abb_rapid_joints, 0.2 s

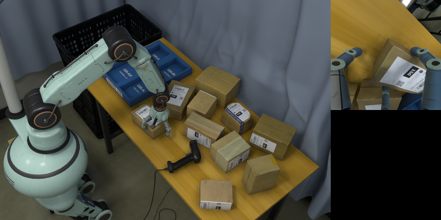R joints 13 48 106 17 22 -123, 450 -82 64, -1 10 -100, -8 99 10, 117, tips 0 -65 147, 58 33 147, -59 33 147. Torso joints 306. Base. Camera -182 -999 1467, 39 53 -76, 80 -60 -1
MoveAbsJ [12.5,48.2,106.4,17.3,22.4,-123.4], vmax, fine, tool0;
g_MoveTo 116.7;
Set_thumb [0.0,-65.0,146.9];
Set_index [58.1,32.9,146.5];
Set_middle [-58.5,33.3,146.8];
Set_torso [306.0];
Set_base [0.0,0.0,0.0];

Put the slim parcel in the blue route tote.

g_MoveTo 117.9;
Set_thumb [0.0,-61.0,146.9];
Set_index [59.8,34.6,146.8];
Set_middle [-61.0,34.9,147.0];
Set_base [-0.2,0.0,0.0];
